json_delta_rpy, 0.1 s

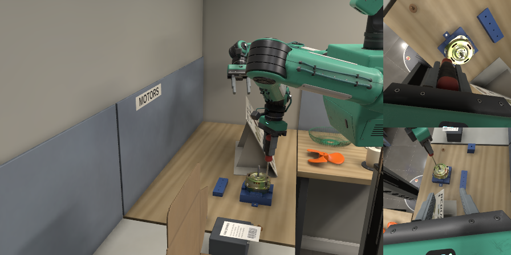R 435 -315 1213, 0 67 -74, 100 0 0, 50. L 366 -34 1057, 6 2 -100, 38 -93 1, 29. Base. Camera 660 1187 1563, -1 -95 -32, -100 1 0

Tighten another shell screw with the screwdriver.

{"left": {"position": {"x": 1.5, "y": -0.2, "z": 11.8}, "rotation": {"roll": -0.1, "pitch": 0.0, "yaw": 10.2}, "grip": 0.00}}
